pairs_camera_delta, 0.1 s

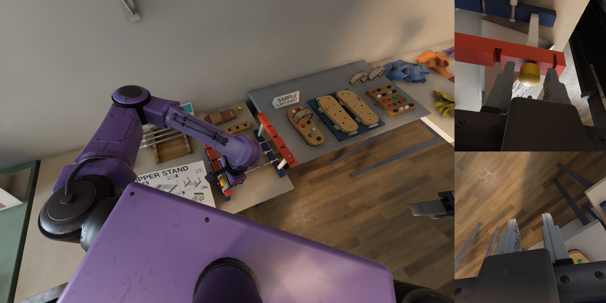R 513 153 390, 0 45 89, -99 -15 8, 31. L -10 111 567, -26 53 81, 39 82 -42, 40. Base. Head 17 63. Camera 749, 0 -45 -89

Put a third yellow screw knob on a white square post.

R: position x=+0 y=+0 z=+0 | L: position x=+4 y=-14 z=-19 | head pan=-0.1 tilt=-0.1
